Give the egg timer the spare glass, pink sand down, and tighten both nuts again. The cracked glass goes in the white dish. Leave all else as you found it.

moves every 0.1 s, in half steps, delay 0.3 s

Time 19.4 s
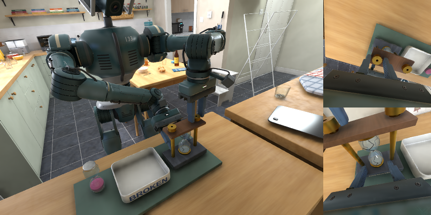C529 R510598355542554427413501450060e428537360 L522572357500600500408500460035e552523425

L500502498500546500500
L500500498
hold
L500500498500474500500
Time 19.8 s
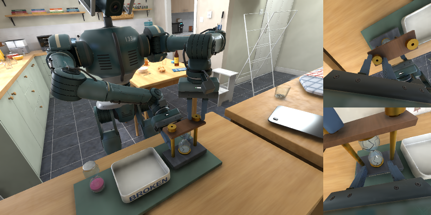C529 R510598355542554427413501450060e428537360 L522572357500600500403500523026e552524425

L500500498500426500496
L500500498500392500500
L500500498500380500500
L500500498502380500500
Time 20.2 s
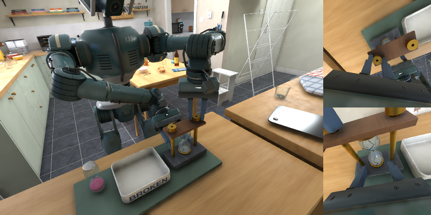C529 R510598355542554427413501450060e428537360 L522572357499600500400499500026e552524425

L502500498502382500500e498492498
L502500498502378498500
L502500498500380498500
L502500498500380498500
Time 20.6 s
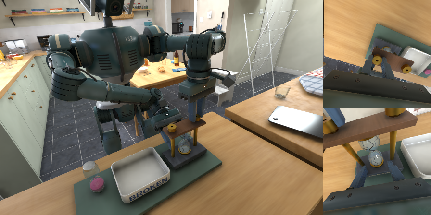C529 R510598355542554427413501450060e428537360 L522572357499600500437499423026e552524425

L502500498500380500500
L502500500502380500500
L502500500502378500500e498490498
L502500500502378500500
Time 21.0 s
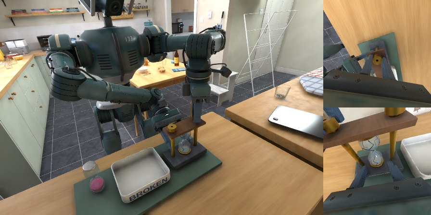C529 R510598355542554427413501450060e428537360 L522572357500600500519500402025e552523425

L502500500502380500500
L502500500502380500500
L502500500502378500500
L500500500502380500500
